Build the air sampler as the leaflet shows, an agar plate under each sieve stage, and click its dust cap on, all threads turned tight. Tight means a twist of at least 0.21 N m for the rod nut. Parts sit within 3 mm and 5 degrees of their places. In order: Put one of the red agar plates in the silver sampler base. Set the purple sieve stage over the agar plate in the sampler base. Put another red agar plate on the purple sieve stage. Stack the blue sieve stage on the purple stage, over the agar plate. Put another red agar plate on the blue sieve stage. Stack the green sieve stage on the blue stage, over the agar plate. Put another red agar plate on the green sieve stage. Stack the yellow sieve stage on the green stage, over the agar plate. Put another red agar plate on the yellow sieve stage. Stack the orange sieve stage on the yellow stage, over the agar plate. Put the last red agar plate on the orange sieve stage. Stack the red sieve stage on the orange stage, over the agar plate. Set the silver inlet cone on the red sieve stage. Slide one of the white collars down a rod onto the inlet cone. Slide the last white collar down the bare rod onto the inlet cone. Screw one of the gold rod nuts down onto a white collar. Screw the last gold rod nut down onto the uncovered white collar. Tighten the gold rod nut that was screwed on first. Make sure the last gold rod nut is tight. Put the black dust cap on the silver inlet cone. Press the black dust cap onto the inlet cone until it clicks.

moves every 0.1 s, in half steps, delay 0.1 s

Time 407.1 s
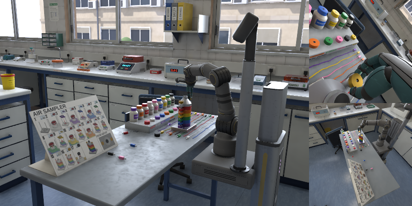C513 R557599711500600500527500596025t509519604i520557605m504558605e582550612

R499500502500452500500t501493500i500507500m500506500
R499500502500466500500t502494500i499508500
Rt503497500i498505500
Ri499501500
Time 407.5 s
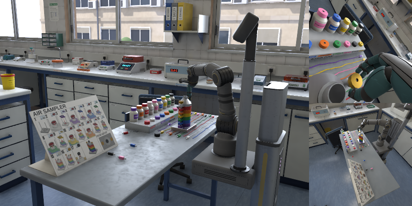C513 R557599711500600500505500600036t510514604i519564605m504563606e585549611

hold
Ri500499500
Rt501505500i500495500m500495500
hold
Rt500505500i500495500m500494500
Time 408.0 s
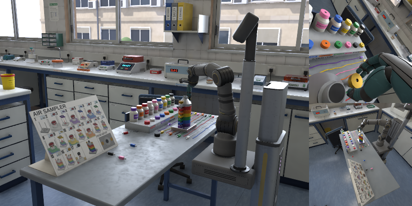C513 R557599711500600500504500600033t512516604i518562605m504562606e585549611

Rt500504500i500495500m500494500
Rt500504500i500495500m500494500
Rt500499500i500497500m500494500
Rt500504499i499497499m500498499
Rt501514497i499492498m500496498
